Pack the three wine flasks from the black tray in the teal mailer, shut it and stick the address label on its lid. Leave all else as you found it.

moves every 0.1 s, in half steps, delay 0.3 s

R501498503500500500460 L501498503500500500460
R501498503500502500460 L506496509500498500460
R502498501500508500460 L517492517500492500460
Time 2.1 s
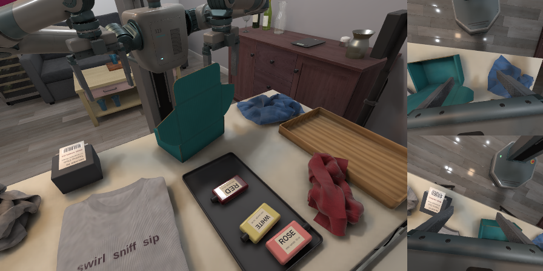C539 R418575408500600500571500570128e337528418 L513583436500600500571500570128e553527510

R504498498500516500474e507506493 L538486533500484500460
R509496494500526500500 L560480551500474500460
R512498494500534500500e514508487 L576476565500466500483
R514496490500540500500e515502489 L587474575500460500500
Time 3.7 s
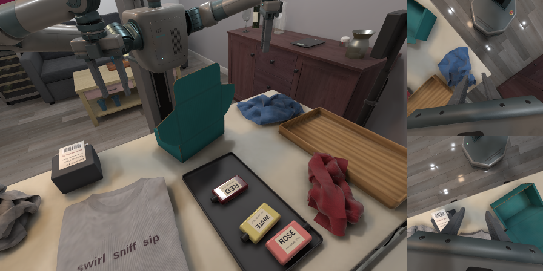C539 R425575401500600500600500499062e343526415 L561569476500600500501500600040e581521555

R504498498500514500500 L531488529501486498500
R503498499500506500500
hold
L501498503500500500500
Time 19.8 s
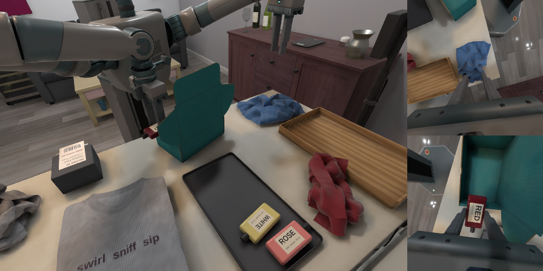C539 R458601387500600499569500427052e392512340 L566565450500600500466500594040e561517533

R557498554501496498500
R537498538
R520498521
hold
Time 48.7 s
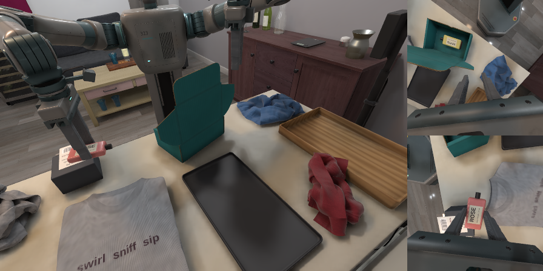C539 R413595357500600500529500404052e355522421 L524565421500600500531500595040e571517490

R603506579500476500500e552490495
R607502581500478500500e558488497
R607498581501478498500e564490496
R607498581501478498500e568492496
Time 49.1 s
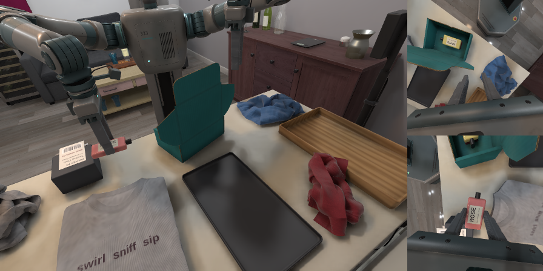C539 R425599366500600500540500408052e359522420 L524565421500600500531500595040e571517490

R607498581501478498500
R607498581500478500500
R606496583500478500500
R602498581500476500500
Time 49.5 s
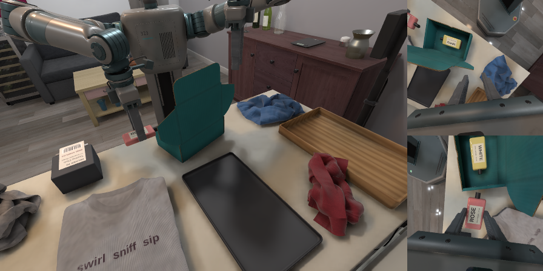C539 R444599381500600500552500415052e370519420 L524565421500600500531500595040e571517490

R595496573501478498500
R580498563501482498500e573500507
R560498547501488498500
R539498532500492500500
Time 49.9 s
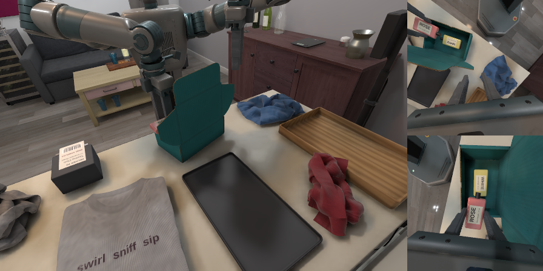C539 R464599395500600500564500423052e383518420 L524565421500600500531500595040e571517490

R519498518
hold
hold
hold
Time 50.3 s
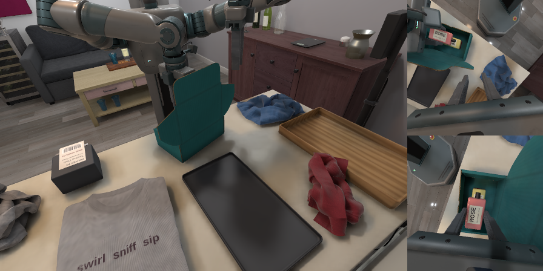C539 R476599404500600500571500429052e394517422 L524565421500600500531500595040e571517490

hold
R499496502
R500502500
R501514498
R502534497
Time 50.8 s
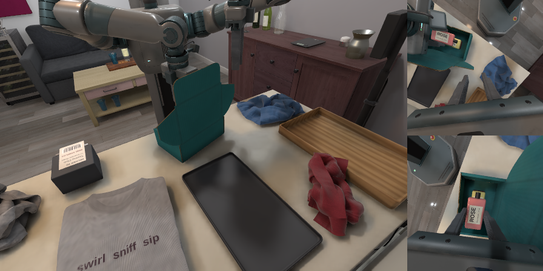C539 R477599405500600500571500430052e395517422 L524565421500600500531500595040e571517490

R503554495498498499500
R503562495
R502560497
R501544498
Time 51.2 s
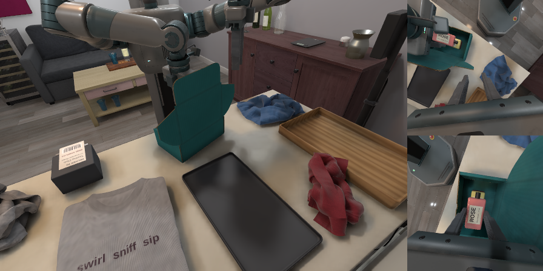C539 R478603404499600500571501430052e396519421 L524565421500600500531500595040e571517490

R499528502
hold
R497502501
hold
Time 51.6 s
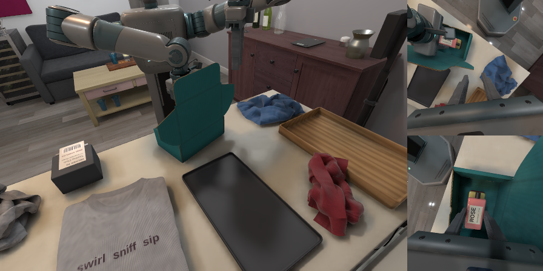C539 R479613404500600500572500430052e397525420 L524565421500600500531500595040e571517490

R497498501
hold
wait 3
R497498501
R496498499
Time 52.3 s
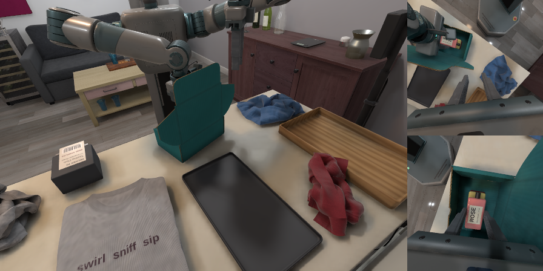C539 R479614404500600500572500430052e397526419 L524565421500600500531500595040e571517490

hold
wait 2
R499496502500500500512
hold
hold
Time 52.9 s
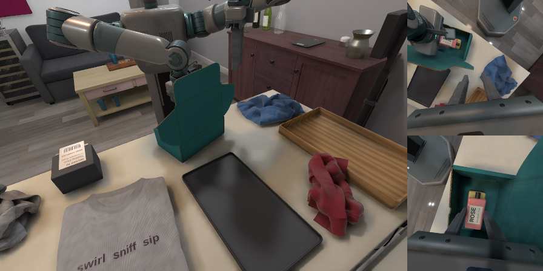C539 R478614403500600500572500430052e397526419 L524565421500600500531500595040e571517490

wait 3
R496496502
R496488502
R496474502
R496452499 L496498502500496500500
R489434495e492468509 L494500501500490500500
